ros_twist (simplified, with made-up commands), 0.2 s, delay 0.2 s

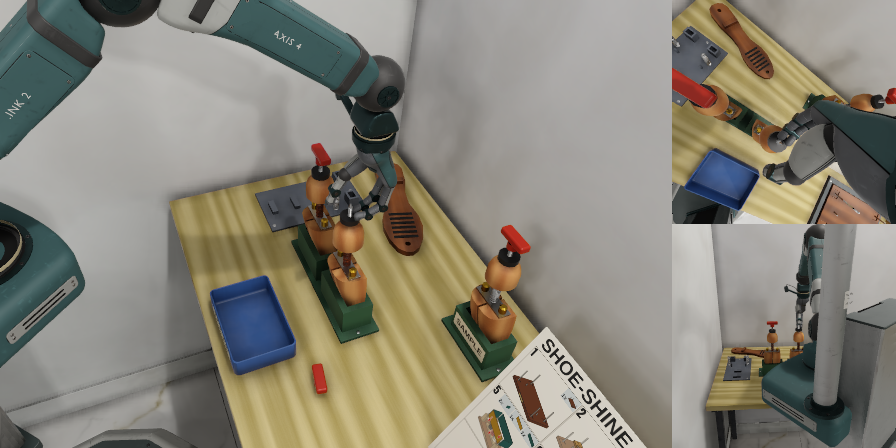R 465 -344 1046, -38 44 -81, 54 -61 -59, 42, tips 16 17 124, 20 74 125, 4 74 125. Base. Camera -188 -633 1687, 65 31 -69, 46 -89 4

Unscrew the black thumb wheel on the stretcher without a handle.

twist: {linear: {x: -0.010, y: -0.018, z: 0.002}, angular: {x: -0.01, y: 0.01, z: 2.12}}
gripper: {position: 0.060}
thumb: {thumb_x: 0.000, thumb_y: 0.000, thumb_z: 0.000}
index: {index_x: 0.004, index_y: 0.007, index_z: -0.004}
middle: {middle_x: -0.001, middle_y: 0.007, middle_z: 0.002}
cmd_vel: {linear: {x: 0.000, y: 0.000}, angular: {z: 0.00}}
